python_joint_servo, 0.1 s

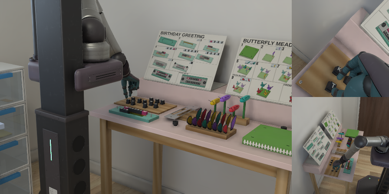R joints -50 65 -29 110 -9 -25 46, 507 178 55, 1 0 -100, 99 12 1, 9, tips 15 30 125, 15 64 125, 6 43 74, -10 40 66, -21 39 60. Torso joints 770. Base. Camera -1005 -1055 589, 77 57 -27, 60 -80 2
arm.servo_j([-0.866, 1.133, -0.498, 1.927, -0.160, -0.432, 0.810])
arm.gripper.move(0.009)
arm.move_thumb(0.015, 0.030, 0.125)
arm.move_index(0.015, 0.064, 0.125)
arm.move_middle(0.006, 0.043, 0.074)
arm.move_ring(-0.010, 0.040, 0.066)
arm.move_little(-0.021, 0.039, 0.060)
torso.move(0.770)
base.move(0.000, 0.000, 0.000)

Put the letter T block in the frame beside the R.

arm.servo_j([-0.857, 1.185, -0.487, 1.903, -0.140, -0.461, 0.811])
arm.gripper.move(0.003)
arm.move_thumb(0.015, 0.036, 0.125)
arm.move_index(0.015, 0.059, 0.125)
arm.move_little(-0.022, 0.039, 0.059)
